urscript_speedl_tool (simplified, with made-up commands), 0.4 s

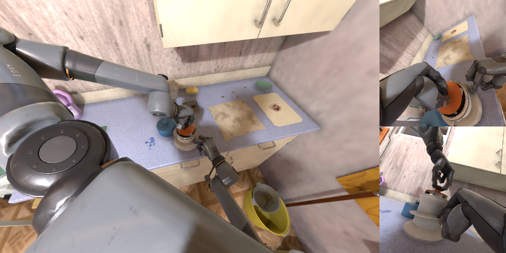R 34 585 323, -59 55 59, -7 -76 64, 0, tips 24 44 81, 24 50 125, 6 44 75, -13 40 67. L -15 490 367, 0 100 -1, -67 0 -74, 19, tips 16 -26 123, 25 -60 124, 6 -64 124, -14 -43 57. Base. Head 30 54. Camera 646, 0 81 59, 100 0 0

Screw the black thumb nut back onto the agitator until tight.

right: speedl(in_tool([0.000, 0.000, 0.000, 0.00, 0.00, 0.00]), a=5)
right: rq_move(255)
right: set_thumb([0.000, 0.000, 0.000])
right: set_index([0.000, 0.000, 0.000])
right: set_middle([0.000, 0.000, 0.000])
right: set_ring([0.000, 0.000, 0.000])
left: speedl(in_tool([0.000, 0.000, 0.000, 0.00, 0.00, 0.00]), a=5)
left: rq_move(242)
left: set_thumb([-0.003, 0.032, 0.009])
left: set_index([0.000, -0.014, 0.006])
left: set_middle([0.000, -0.017, 0.009])
left: set_ring([0.000, 0.000, 0.000])
set_base([0.000, 0.000, 0.000])
set_head([0.00, 0.00])
